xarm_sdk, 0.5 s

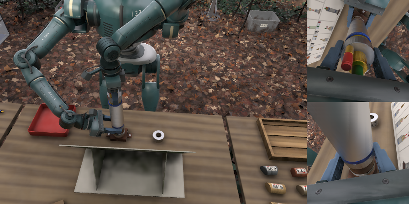R 450 5 835, -23 89 -40, 97 25 0, 53. L 451 5 1019, -1 0 -100, -95 -30 1, 54. Base. Camera 1048 154 1633, -69 0 -73, -4 100 4
right.set_servo_cartesian([449.8, 4.7, 835.5, 179.8, -66.2, 104.7])
right.set_gripper_position(407)
left.set_servo_cartesian([450.7, 4.5, 1019.4, 179.5, -0.1, -72.3])
left.set_gripper_position(414)
base.move(0.0, 0.0, 0.0)

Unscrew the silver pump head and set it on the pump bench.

right.set_servo_cartesian([449.7, 3.8, 835.4, 179.3, -66.6, 105.2])
right.set_gripper_position(538)
left.set_servo_cartesian([448.4, 10.5, 1041.4, 179.6, 0.2, -74.3])
left.set_gripper_position(338)
base.move(-0.1, -0.1, 0.0)
